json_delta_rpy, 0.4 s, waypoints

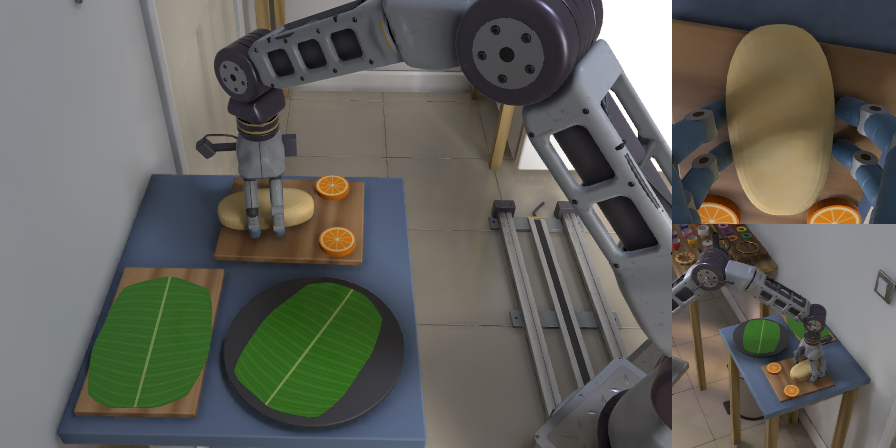R 501 -616 27, 1 0 -100, -53 -85 0, 76, tips 18 -46 146, 18 46 147, -18 47 146, -18 -47 147. Base. Camera 888 32 697, -46 -56 -69, -77 63 0

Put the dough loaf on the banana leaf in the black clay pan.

{"arm": {"position": {"x": 1.0, "y": -0.5, "z": -1.3}, "rotation": {"roll": -0.1, "pitch": -0.1, "yaw": -0.1}, "grip": 0.39, "thumb": {"thumb_x": 0.0, "thumb_y": 11.2, "thumb_z": 0.1}, "index": {"index_x": 0.0, "index_y": -17.9, "index_z": 0.1}, "middle": {"middle_x": 0.0, "middle_y": -17.9, "middle_z": 0.0}, "ring": {"ring_x": 0.0, "ring_y": 17.0, "ring_z": 0.1}}, "base": {"forward": 0.1, "left": 0.2, "turn_left": 0.0}}
